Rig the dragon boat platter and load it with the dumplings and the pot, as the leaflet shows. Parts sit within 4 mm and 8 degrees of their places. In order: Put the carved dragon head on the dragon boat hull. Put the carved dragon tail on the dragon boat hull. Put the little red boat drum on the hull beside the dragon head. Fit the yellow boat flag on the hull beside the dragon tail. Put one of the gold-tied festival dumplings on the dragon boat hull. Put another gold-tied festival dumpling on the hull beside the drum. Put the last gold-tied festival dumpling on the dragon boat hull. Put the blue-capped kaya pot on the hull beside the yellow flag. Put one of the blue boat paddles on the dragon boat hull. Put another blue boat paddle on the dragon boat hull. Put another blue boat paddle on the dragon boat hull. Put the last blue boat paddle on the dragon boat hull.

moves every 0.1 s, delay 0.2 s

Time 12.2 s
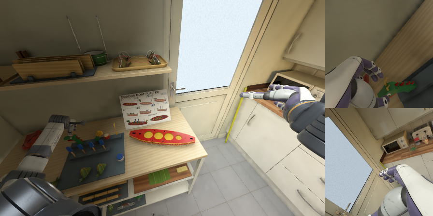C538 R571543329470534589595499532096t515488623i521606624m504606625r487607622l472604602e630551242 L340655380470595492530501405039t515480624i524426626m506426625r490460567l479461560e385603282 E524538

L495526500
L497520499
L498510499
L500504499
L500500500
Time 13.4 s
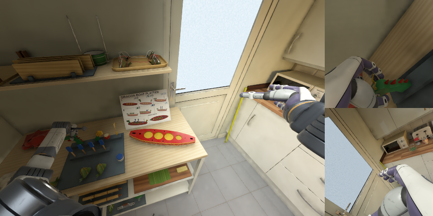C538 R571543329470534589595499532096t515488623i521606624m504606625r487607622l472604602e631551242 L339665380470595492530501405031t515477625i524432626m506430626r490460567l479461560e388605285 E524538

Li500506500m500505500
Lt500495500i500506500m500506500
Lt500500499i500501500m501506500
Lm501503499
Lt500490497i499505498m500502498r500500499l500500499
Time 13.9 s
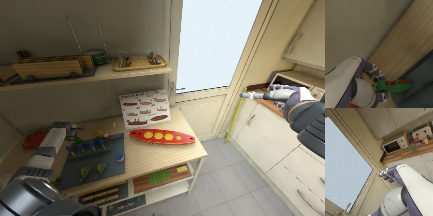C538 R571543329470534589595499532096t515488623i521606624m504606625r487607622l472604602e631551242 L339665380470595492530501405019t515472625i524438626m506437626r490460567l479461560e388605285 E524538

Lt501481495i498509497m499504497r500500497l500500497
Lt502477494i498511497m499507497
L500496500t502480494i498511496m499509496r500500497l501500497
L500490500i498512496r500500497l501499497
L500481500r500500497
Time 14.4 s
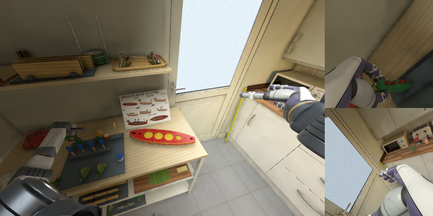C538 R571543329470534589595499532096t515488623i521606624m504606625r487607622l472604602e631551242 L339665380470595492530501405017t515470624i524438626m506438625r490460564l479461557e388605285 E524538

L502474500r500500497l500500498
L511469500500501500500r500500497l500500498
L527472498499503500500
L543479497499505500500r500499497l500499498
L554489496499506500500
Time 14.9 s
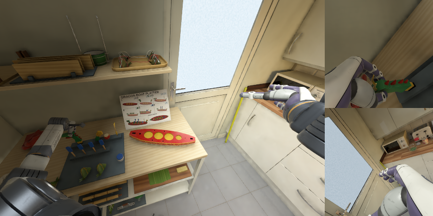C538 R571543329470534589595499532096t515488623i521606624m504606625r487607622l472604602e631551242 L341654380470595493529502404017t515470624i523439626m506438625r490460559l479460554e385603281 E524538

L558496496499506500500
L559502496499506500500r500499499l500499499
L560503498499506500500
L560503500500506500500
L559500504500506500500r499499499
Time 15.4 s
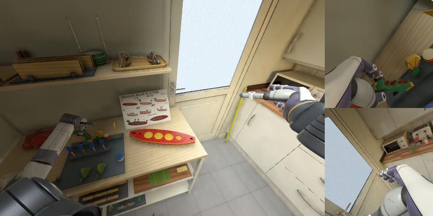C538 R571543329470534589595499532096t515488623i521606624m504606625r487607622l472604602e630551242 L368650379469595494519501402017t515470624i523439626m506438625r490459557l478459552e388610275 E524538

L559498507499506500500
L558495512499507500500
L556494517499507501500
L555492522500507501500
L553490525500506500500
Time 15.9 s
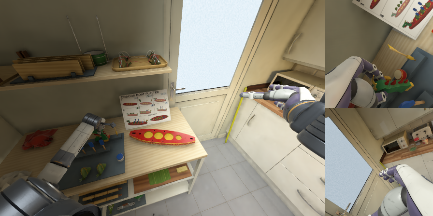C538 R571543329470534589595499532096t515488623i521606624m504606625r487607622l472604602e630551242 L396649382468595497509500400017t515470624i523439626m506438625r490458556l478458551e396614281 E524538

L550489528500506500500
L549489530499507500500
L548492532499507500500
L546497530500506500500
L538506525500505500500
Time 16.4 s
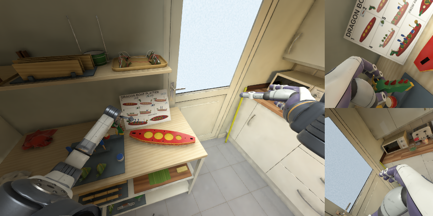C538 R571543329470534589595499532096t515488623i521606624m504606625r487607622l472604602e631551242 L422644396466594500497499400017t515470624i523439626m506438625r490458556l478458551e409615298 E524538

L528515518501504500500
L515520510
L506520504501501500500
L501514501
hold
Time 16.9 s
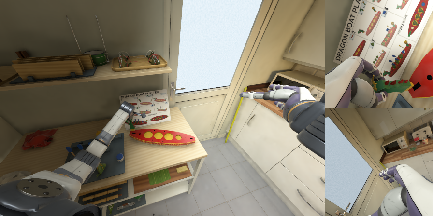C538 R571543329470534589595499532096t515488623i521606624m504606625r487607622l472604602e630551242 L436651406466594502491499400017t515470624i523439626m506438625r490458556l478458551e419615305 E524538

hold
hold
L500504498
L500507497499500500500
L500508497
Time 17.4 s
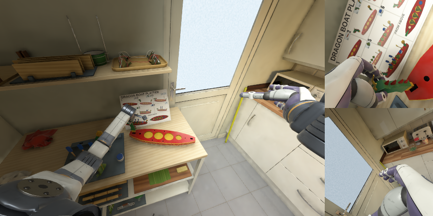C538 R571543329470534589595499532096t515488623i521606624m504606625r487607622l472604602e630551242 L436653406466594503491499400017t515470624i523439626m506438625r490458556l478458551e420616304 E524538

L500506499
L500507499
L500507500
L500505500
L500502500
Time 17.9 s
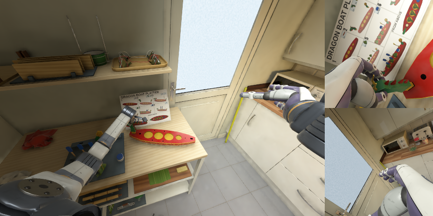C538 R571543329470534589595499532096t515488623i521606624m504606625r487607622l472604602e631551242 L436656405466594502491499400017t515470624i523439626m506438625r490458556l478458551e420616303 E524538

hold
hold
L500504500
L500508500499500499500
L500510500
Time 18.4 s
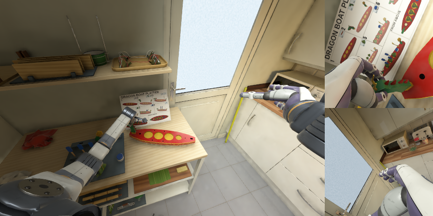C538 R571543329470534589595499532096t515488623i521606624m504606625r487607622l472604602e631551242 L436658405466594502491499400017t515470624i523439626m506438625r490458556l478458551e420617303 E524538

L500509500
L500508500
L500506500t501482495m500508497r500499499l500500499
L500503500
hold
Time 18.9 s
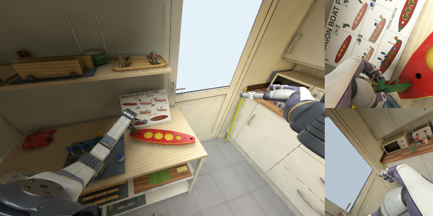C538 R571543329470534589595499532096t515488623i521606624m504606625r487607622l472604602e631551242 L436662405467594501491498400017t515470624i523439626m506438625r490458556l478458551e421617303 E524538

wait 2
L499501500t501485496i499509497m500506498
Lt500495499i500503499m500502499
Lt500501500i500499500m500499500
Lt500503500i500497500m500497500
Lt500505500i499495500m500495500
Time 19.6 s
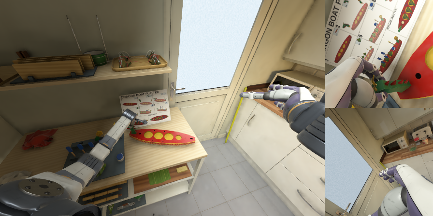C538 R571543329470534589595499532096t515488623i521606624m504606625r487607622l472604602e630551242 L436662405467594501491498400018t514471625i524439626m506438625r490457555l478458551e421617303 E524538

Lt501509500i500488500m500489500r500501504l501501504
Lt501506500i500491500m500492500l500501503
Lt501503499r500502507l501502506
L500498500r500501503l500501502
L501493500t500499500l500500502
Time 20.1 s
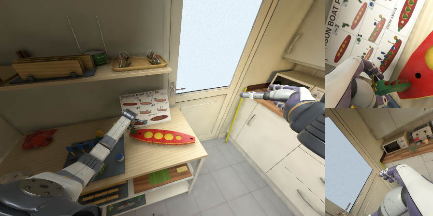C538 R571543329470534589595499532096t515488623i521606624m504606625r487607622l472604602e631551242 L436662405467594501491498400037t515480625i523427626m506428625r490459560l478460554e421617303 E524538

L501487500r500500502l500500502
L502477500r500499503
L501470499500499499500
L491466496500497495500r500500502l501500502
L477468490499495490500
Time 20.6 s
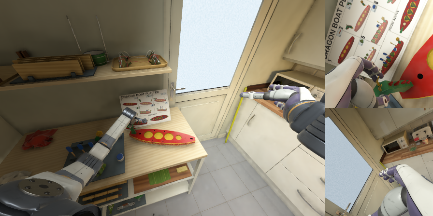C538 R571543329470534589595499532096t515488623i521606624m504606625r487607622l472604602e631551242 L436654405467595501491498400037t515479625i523427626m506427625r490459564l478460558e420616304 E524538

L463476486499493485500
L456486483499492483500r500501501
L452492483499492482500
L453492483500492482500l500501500
L454489483501492483500
